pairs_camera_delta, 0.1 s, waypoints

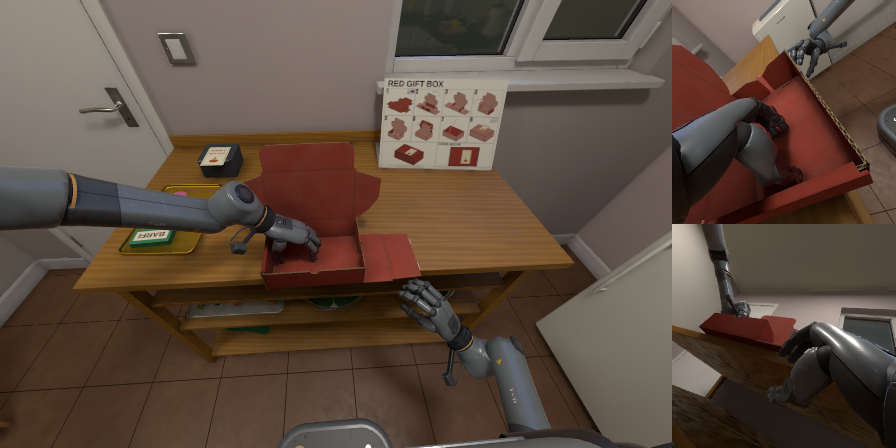R 181 198 653, -74 -32 59, -16 -77 -61, 52, tips 17 13 124, 27 81 125, 6 81 125, -16 81 121. L -101 86 654, 0 68 73, -98 14 -12, 62, tips 17 -7 124, 27 -85 125, 6 -85 124, -16 -86 121. Base. Head -4 47. Camera 1405, 0 -68 -73

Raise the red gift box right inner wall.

R: position x=-2 y=-6 z=+7 rotation rx=-0.5 ry=+0.3 rz=-0.4 grip=+1 thumb thumb_x=+0 thumb_y=+0 thumb_z=+0 index index_x=+0 index_y=+0 index_z=+0 ring ring_x=+0 ring_y=+0 ring_z=+0 | L: position x=-2 y=+12 z=+10 rotation rx=-0.3 ry=+0.7 rz=+0.0 grip=-1 thumb thumb_x=+0 thumb_y=-1 thumb_z=+0 index index_x=+0 index_y=+0 index_z=+1 middle middle_x=+0 middle_y=+0 middle_z=+1 ring ring_x=+0 ring_y=+0 ring_z=+0 | base forward=+0 left=+0 turn_left=+0.0 | head pan=-0.2 tilt=+0.1
